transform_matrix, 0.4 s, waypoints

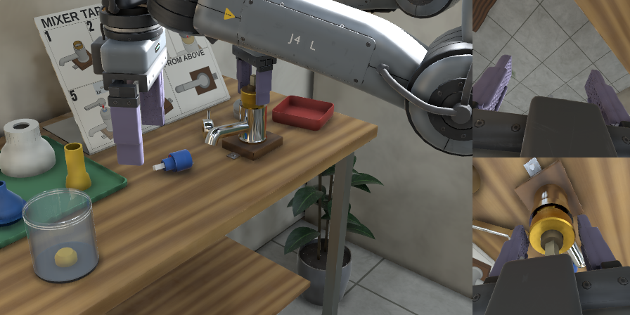R 341 -411 975, 0 1 -100, -59 81 0, 63. L 427 114 1134, 0 0 -100, 0 -100 0, 94. Base. Camera 238 740 1453, 11 -87 -48, -99 -12 0
right matrix: -0.808 -0.590 0.001 0.341 -0.590 0.808 0.005 -0.411 -0.004 0.004 -1.000 0.975; gripper: 0.063
left matrix: 1.000 0.000 0.001 0.427 0.000 -1.000 0.000 0.114 0.001 0.000 -1.000 1.134; gripper: 0.094
base: 0.000 0.000 0.000

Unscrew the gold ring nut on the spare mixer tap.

right matrix: -0.976 0.219 -0.005 0.340 0.219 0.976 0.001 -0.411 0.005 0.000 -1.000 0.975
left matrix: 1.000 0.000 0.000 0.427 0.000 -1.000 0.000 0.114 0.000 0.000 -1.000 1.134
